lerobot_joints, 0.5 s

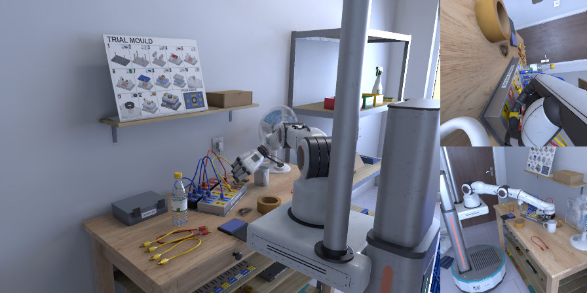R joints 47 86 26 -90 -120 46, 673 -358 48, 61 26 -75, -31 95 8, 0, tips 23 50 154, 26 80 157, 10 62 94, -15 60 82, -31 58 74. Torso joints 554. Base. Camera -325 842 641, 65 -71 -25, -74 -68 0
{"j1.pos": 46.9, "j2.pos": 86.1, "j3.pos": 26.3, "j4.pos": -89.7, "j5.pos": -120.2, "j6.pos": 45.9, "grip.pos": 0, "thumb_x.pos": 22.6, "thumb_y.pos": 50.3, "thumb_z.pos": 153.9, "index_x.pos": 25.7, "index_y.pos": 80.4, "index_z.pos": 156.8, "middle_x.pos": 9.5, "middle_y.pos": 62.2, "middle_z.pos": 93.7, "ring_x.pos": -14.7, "ring_y.pos": 60.0, "ring_z.pos": 81.7, "little_x.pos": -31.3, "little_y.pos": 58.0, "little_z.pos": 74.2, "t1.pos": 554.3, "forward.pos": 0.0, "left.pos": 0.0, "turn_left.pos": 0.0}

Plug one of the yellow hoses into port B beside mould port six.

{"j1.pos": 46.9, "j2.pos": 86.0, "j3.pos": 26.2, "j4.pos": -89.8, "j5.pos": -120.2, "j6.pos": 46.0, "grip.pos": 10, "thumb_x.pos": 24.4, "thumb_y.pos": 41.6, "thumb_z.pos": 154.8, "index_x.pos": 23.8, "index_y.pos": 91.1, "index_z.pos": 156.6, "middle_x.pos": 8.8, "middle_y.pos": 62.1, "middle_z.pos": 104.1, "ring_x.pos": -13.8, "ring_y.pos": 58.0, "ring_z.pos": 96.5, "little_x.pos": -29.9, "little_y.pos": 55.9, "little_z.pos": 82.6, "t1.pos": 554.2, "forward.pos": -0.1, "left.pos": 0.1, "turn_left.pos": 0.0}
